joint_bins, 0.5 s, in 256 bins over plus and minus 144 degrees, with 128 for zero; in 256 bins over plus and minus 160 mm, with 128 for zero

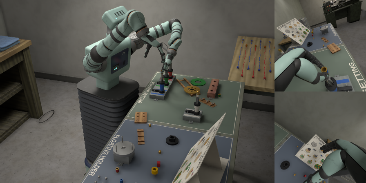R joints 121 63 -59 50 123 -122 56, 579 -331 1366, 0 0 -100, 100 0 0, 81, tips 13 -10 103, 18 89 104, 3 90 105. L joints 100 76 -81 123 136 -49 24, 385 77 1082, -35 -24 -91, -58 82 0, 4, tips 13 -26 104, 13 -49 105, 6 -37 53. Torso joints 246. Base. Camera 1306 -1490 1952, -51 71 -49, 82 57 -3

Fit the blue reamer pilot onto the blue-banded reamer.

128 128 128 128 128 128 128 255 128 128 128 128 128 128 128 128 128 126 127 127 129 125 130 128 0 128 128 128 128 128 128 128 128 128 128 128 128 128
